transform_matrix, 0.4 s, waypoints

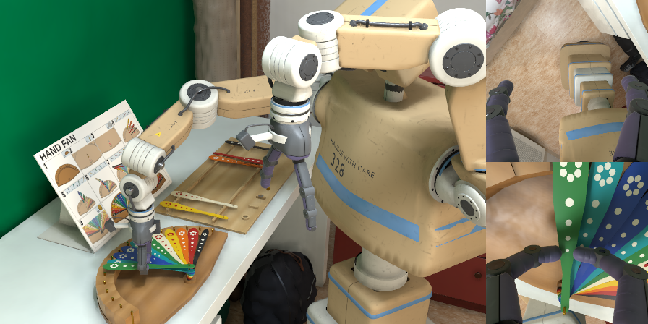R 500 -270 777, 0 0 -100, -43 -90 0, 12, tips 0 -14 130, 0 14 131. L 373 168 1168, 0 0 -100, 0 -100 0, 126, tips 0 75 146, 0 -74 147. Base. Camera 815 900 1678, -39 -80 -46, -90 44 0
right matrix: 0.903 -0.430 0.001 0.500 -0.430 -0.903 -0.003 -0.270 0.002 0.002 -1.000 0.777; gripper: 0.012; thumb: 0.000 -0.014 0.130; index: 0.000 0.014 0.131
left matrix: 1.000 0.000 -0.002 0.373 0.000 -1.000 0.001 0.168 -0.002 -0.001 -1.000 1.168; gripper: 0.126; thumb: 0.000 0.075 0.146; index: 0.000 -0.074 0.147
base: 0.000 0.000 0.000

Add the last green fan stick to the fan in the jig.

right matrix: 0.904 -0.428 0.000 0.500 -0.428 -0.904 -0.001 -0.270 0.000 0.001 -1.000 0.769; gripper: 0.000; thumb: 0.000 -0.011 0.128; index: 0.000 0.010 0.128
left matrix: 1.000 0.000 -0.001 0.373 0.000 -1.000 0.000 0.168 -0.001 0.000 -1.000 1.168
